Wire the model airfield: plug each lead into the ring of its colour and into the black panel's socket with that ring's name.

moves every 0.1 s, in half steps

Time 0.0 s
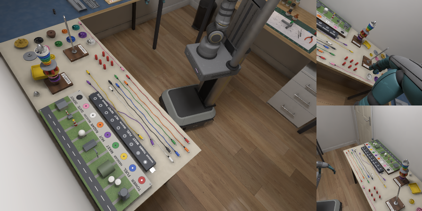C557 R519653515500600500405500468081t513490603i518589604m503590605e618625516

R498500501
B503501502
B511505509
B522510518
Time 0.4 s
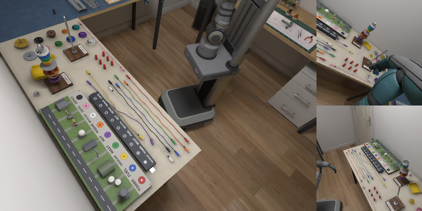C557 R517653512500600500406500466081t513490603i518589604m503590605e617625515

B533516527
B543520535
R498500497 B550524541
B556527546
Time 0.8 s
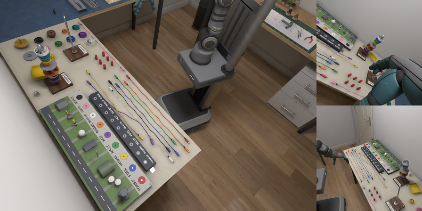C557 R504653485500600500410500456081t513490603i518589604m503590605e604625501

B559529549
B561530551
B560530550
B558528548
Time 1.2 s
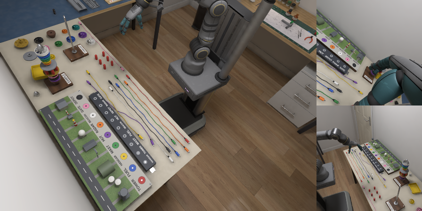C557 R491653446500600500417500444081t513490603i518589604m503590605e588625476

B553526543
B546522538
B537517531
B526512522
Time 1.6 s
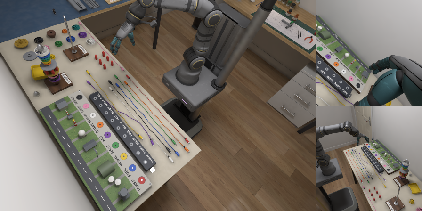C557 R486653417500600500424500436081t513490603i518589604m503590605e578625456

B515507513
hold
hold
hold
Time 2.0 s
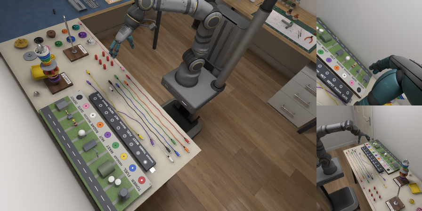C557 R485653414500600500424500434081t513490603i518589604m503590605e577625452

hold
hold
hold
Ri499500500m500489500
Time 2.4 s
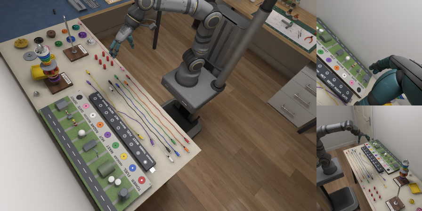C557 R485653414500600500424500434081t513490603i518589604m503589605e577625452

Ri497500500m500467492
Ri496500500m501452473
Ri496500500m502461461
Rm502480466
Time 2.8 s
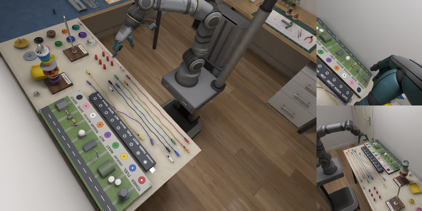C557 R485653414500600500424500434061t513490603i513588604m505539574e577625452

Rm501495482
hold
Rm500500498
R503502491499500498500t500504501i500495501
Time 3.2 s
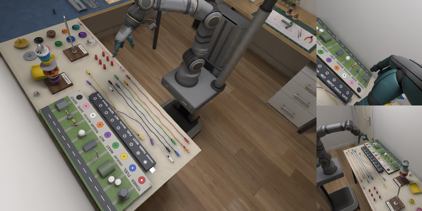C557 R485653414500600500424500434060t513490603i513587604m505537563e577625452

R514506464497498495500t500510501i500490501
R529512432493494493500t500512501i500488500
R540518406492492491500t500513500
R547520391491492490500t500511500i500492499
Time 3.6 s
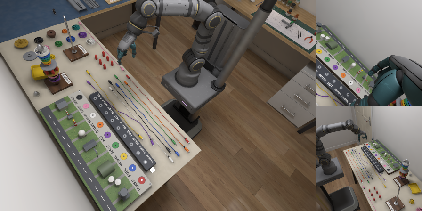C557 R490655404503600497426500432041t513502605i513574605m505537562e577625452

R550522384488492489500t500512500i500489500
R552522381487490487500t500512500i500487500
R552522381487490487500t500510500i500488500
R551522382489490488500t500509500i500488500
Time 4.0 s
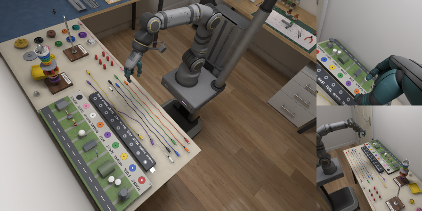C557 R500659380512599490431501428019t513517605i513560605m505537562e575625450

R551522386488492489500t500509500i500496500
R547520394488492489500t500508500i500495500
R542516409489492491500t500504500
R530512429493494493500t500502499i500497499
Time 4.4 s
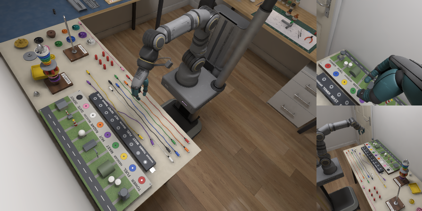C557 R509662362519597484434500425008t513524605i513554605m505537562e571625446

R516508460t501514495i502485495m500500498
R506504484t500503499i500497499m499500500
Rt501512497i502490497m500500499
Rt502518492i503484492m500500497
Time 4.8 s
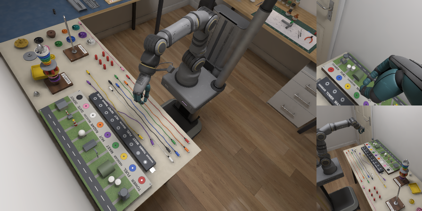C557 R510663359520597483435500424000t514534602i515544602m505537561e570625444

Rt499494502i499507502m500500501
hold
Ri498509503m500500502
R497498502m500500501
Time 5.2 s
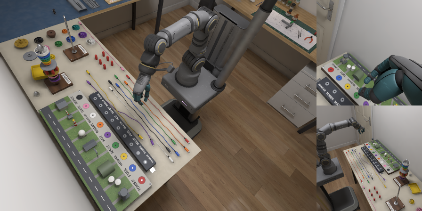C557 R510663359520597483435500424005t512527604i513552605m505537562e570625444

hold
hold
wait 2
R497502499
R497510499e500510500
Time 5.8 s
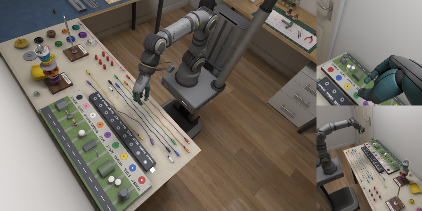C557 R510663359520597483435500424006t513526604i513553605m505537563e570625444

R498520501e500522500
R498532501e500534500
R498540501e500542500
R498550501e500548500
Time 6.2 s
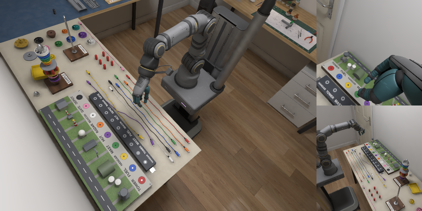C557 R510668359520597483435500424006t513526604i513553605m505537563e570630444

R498558501e500552500
R500564500e500552500
R500558500e500552500
R500554500e500552500
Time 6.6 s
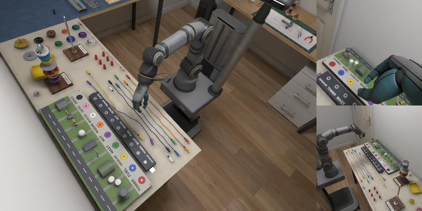C557 R510679359520597483435500424006t513526604i513553605m505537563e570639445

R498550501e500552500
R497550499e500552500
R497552499e500552500
R498550501e500552500
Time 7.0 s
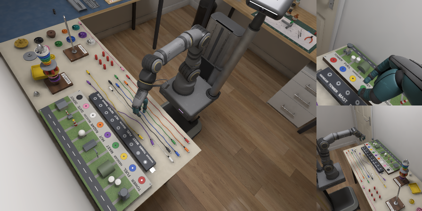C557 R510688359520597483435500424006t513526604i513553605m505537563e570649444

R498552501e500552500
R498548501e500552500
R498552501e500552500
R500550500e500552500
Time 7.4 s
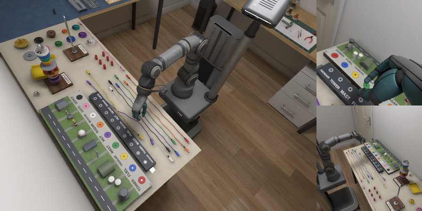C557 R510697359520597483435500424006t513526604i513553605m505537563e570658444

R500552500e500552500
R500552500e500552500
R498550501e500552500
R498550501e500552500
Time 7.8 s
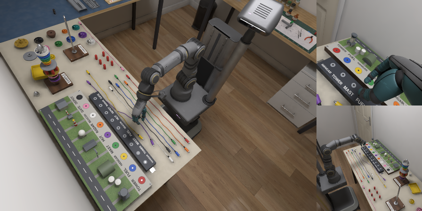C557 R510706359520597483435500424006t513526604i513553605m505537563e570667445

R497550499e499552498
R497552499e499552498
R497550499e500552500
R498550501e500552500
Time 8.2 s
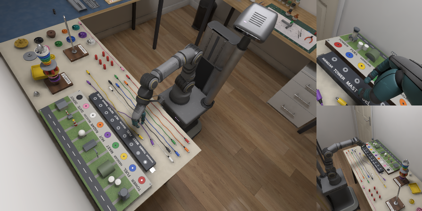C557 R510715359520597483435500424006t513526604i513553605m505537563e570676444

R500550500e500552500
R500552500e500552500
R498552501e500552500
R498552501e500552500
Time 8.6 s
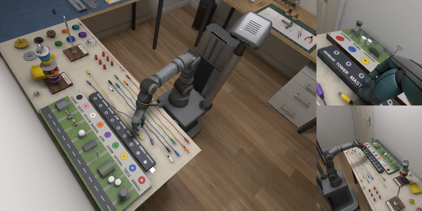C557 R510724359520597483435500424006t513526604i513553605m505537563e570685444

R498548501e500552500
R500540500e500552500
R498530501e500542500
R498520501e500528500
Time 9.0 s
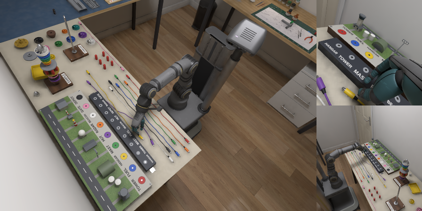C557 R510731359520597483435500424006t513526604i513553605m505537563e570694444

hold
hold
hold
R507516493500502500500
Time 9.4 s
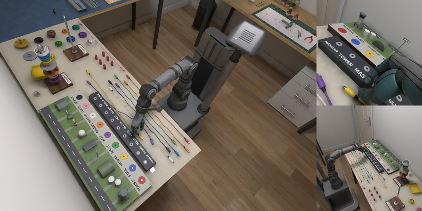C557 R510733359520597483435500424006t513526604i513553605m505537563e570696444

R515534487499506498500
R517548489
R508552494
R504548499500502500500
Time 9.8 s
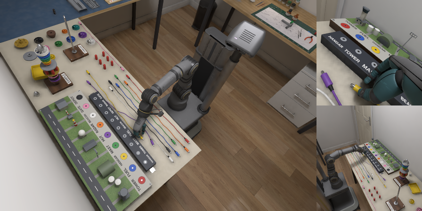C557 R512741357520596482433500426006t513526604i513553605m505537563e571696445

R504542502
R503532505
R504524507
hold
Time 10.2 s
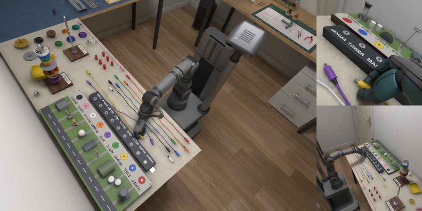C557 R513745358519597482432499426006t513526604i513553605m505536562e572695445

Rt500503500i500497500
Rt500504500i500495500
Rt500504500i501495500
Rt500505500i501494500
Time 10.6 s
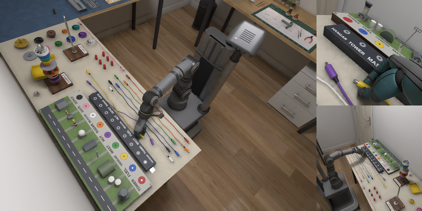C557 R513746358519597482432500426003t513528605i513550606m505536562e572695446

Rt500503499i501497499
R499512498t500507498i501493497m500500498
Rt500511496i501490495m500500497
Ri501490496
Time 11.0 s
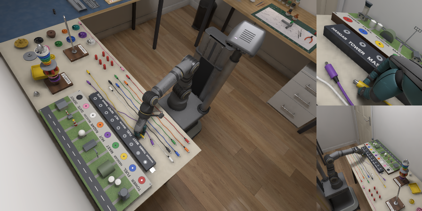C557 R513746358519597482432500426002t513528605i513547605m505537560e572695446

Rt501512496m500500497
hold
Rm500500497
hold
hold
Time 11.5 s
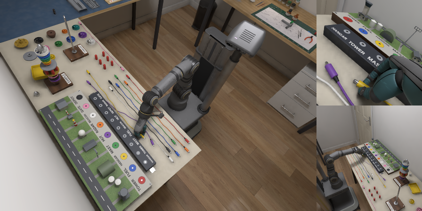C557 R513746358519597482432500426001t513528604i513547605m505537557e572695446

R500506500500510500500t501514496i502489496m500500498
R503502501500522500500m500500498
R504500502500534500500i502488496m500500498
R507500503500538500500m500500498
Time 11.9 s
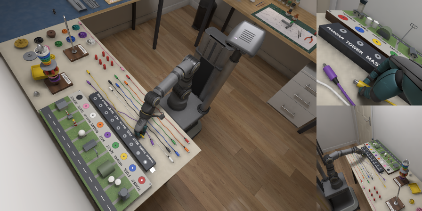C557 R514746359517597481425500434001t513529604i513548605m505537555e574695447

R507502503500538500500i502487495
R505506504498534501500m500501498
R502506503498524501500
R501506502500512500500t502510497i502490497
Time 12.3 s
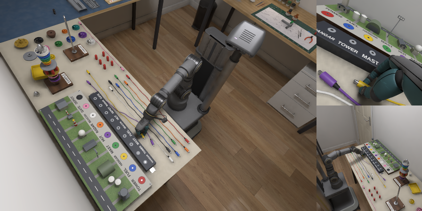C557 R514746359513596477413499451001t513530604i513549605m505538553e576695448

Rt501503499i501496499m500499501
Rt500499500i500500499
Rt500498500i500501500
Rt500497500i499501500
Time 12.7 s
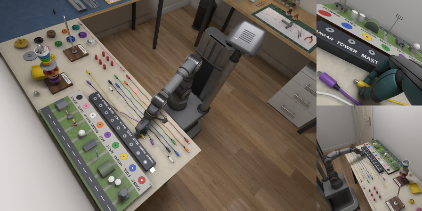C557 R515746359512596477412499452002t513529604i513550605m505537554e577695448

Rt500496500i499502500
Rt500494501i499504500
Ri499505500
Rt500494501i499505500
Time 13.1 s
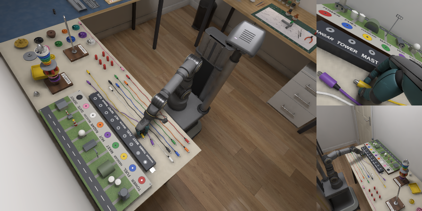C557 R515746359512596477412499452004t513527604i513552605m505537554e577695448

Rt500493501i500505500
Rt500493501
Rt500492501
R500502500
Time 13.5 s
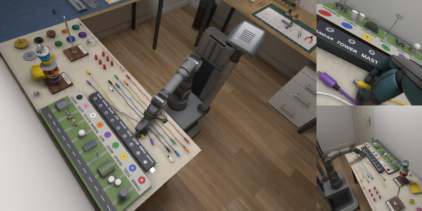C557 R514746359512596477412500452008t513526604i513556605m505537554e577695448

R500490500t500499500m500500508
R498472501t500506499i501494499m500500507
R496446505t500513497i501489497m500500503
R492430510t501513496i502488496m500500497
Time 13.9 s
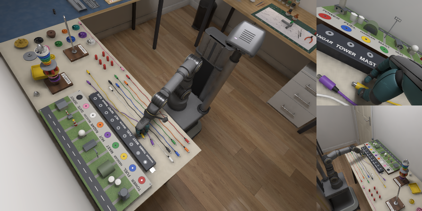C557 R515742359512597477412500452002t513529603i514551604m505536560e577695448

R492426513t499495501i499504501m500500502
R492432513m500499503
R494456509
R498478504m500500502
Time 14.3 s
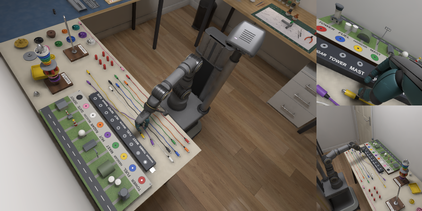C557 R513730361512597477412500452007t513526604i513554605m505536561e577695449

Rm500501501
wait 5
R499500498
hold
hold
hold
hold
Rt500496501i499505501
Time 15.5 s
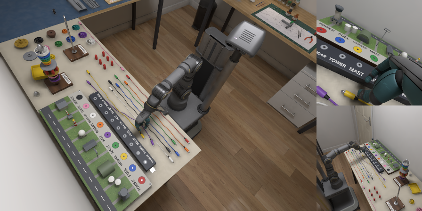C557 R514729361512597477412500452009t512524604i513555605m505536562e577695449

Rt500486502i499516502
Rt500476501i499523501
Rt501473499i500524498
Ri501519497
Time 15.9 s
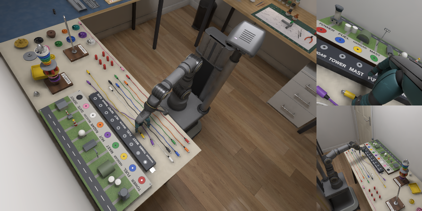C557 R514729361512597477412500452042t512503606i512577606m505537562e577695449

Rt500487497
hold
hold
R496506505492504496500t500506501i500498501
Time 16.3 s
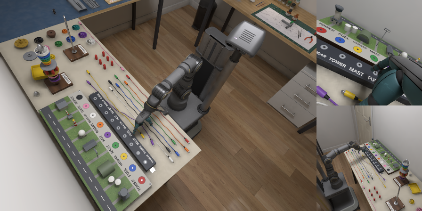C557 R514729361512597477412500452060t513490603i513589604m505537562e577695449

R497514509486510493500t500510498i500492501
R496520515476514490500t500514493i500489496
R496524515473518489500t500514487i500488491
R497526517469518487500t500511489i500489487
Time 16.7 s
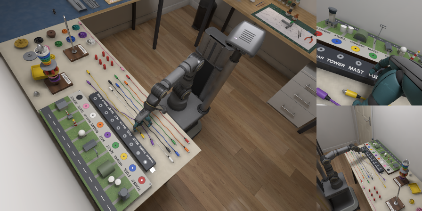C557 R513732362515593467410499457041t513503600i513578603m505537562e580695451

R497528517469520487500t501510493i501490490
R495528518469520487500t501509497i501490495
R497526517471518488500t501510499i501490499
R497522514474516491500t501509500i501489500
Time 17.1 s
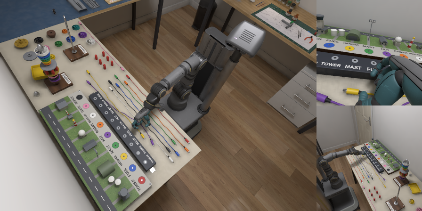C557 R513737365517583446405499470020t514517591i514563592m505537562e585695456

R498518511480512492500t500500499i500499499
R497512507487508495500t499495500i500499500
Rt500498500i500497500
Rt500502500
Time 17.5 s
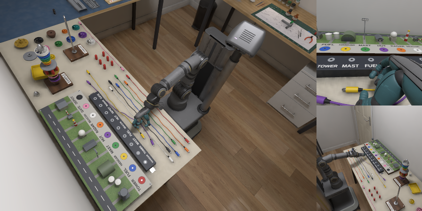C557 R513739366516576438403500475017t514517590i514558592m505537562e586696458

Rt501504500
Rt500504500
Rt500501500i500499500
Rt500503499i501496499m500500499
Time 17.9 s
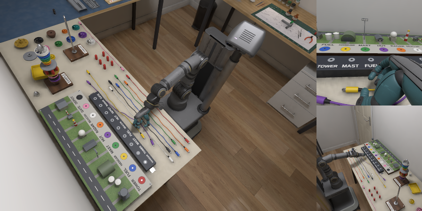C557 R513739366516576438403500475011t514522590i515554591m505537562e586696458

Rt500502500i500500501m499500500
Rt500502499i500498499m500500499
Rt500501500i499502500m500500501
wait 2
R502514484
R503526469
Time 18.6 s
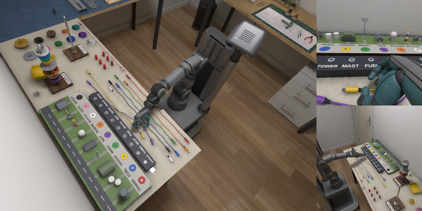C557 R513739366516576438403500475009t514524590i514555591m505536563e586696458

R505538461502498499500
R503538464
R502536474
R500530486500498500500
